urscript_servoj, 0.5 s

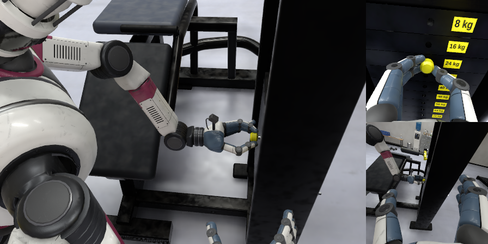R joints 128 130 57 132 -12 -36 -39, 456 -356 797, 71 67 -19, 70 -66 29, 126, tips 0 -75 145, 23 74 147, 0 74 147, -23 74 147. L joints 97 -1 36 54 -59 63 76, 744 -84 542, 72 -69 1, -69 -72 0, 17, tips 0 17 144, 23 -13 146, 0 -17 146, -23 -83 143. Torso joints 25. Camera 227 -539 1465, 33 54 -77, 80 -60 -8
servoj([2.2308, 2.2642, 0.9900, 2.3022, -0.2111, -0.6309, -0.6781]) # right
rq_move(0) # right
set_thumb([0.000, -0.075, 0.145]) # right
set_index([0.023, 0.074, 0.147]) # right
set_middle([0.000, 0.074, 0.147]) # right
set_ring([-0.023, 0.074, 0.147]) # right
servoj([1.6912, -0.0128, 0.6217, 0.9484, -1.0316, 1.0933, 1.3238]) # left
rq_move(221) # left
set_thumb([0.000, 0.017, 0.144]) # left
set_index([0.023, -0.013, 0.146]) # left
set_middle([0.000, -0.017, 0.146]) # left
set_ring([-0.023, -0.083, 0.143]) # left
set_torso([0.025])

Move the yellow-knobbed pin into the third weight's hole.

servoj([1.6882, -0.0171, 0.6234, 0.9387, -1.0270, 1.0894, 1.3241]) # left
rq_move(248) # left
set_thumb([0.000, 0.016, 0.144]) # left
set_index([0.023, -0.012, 0.146]) # left
set_middle([0.000, -0.016, 0.146]) # left
set_ring([-0.023, -0.084, 0.143]) # left
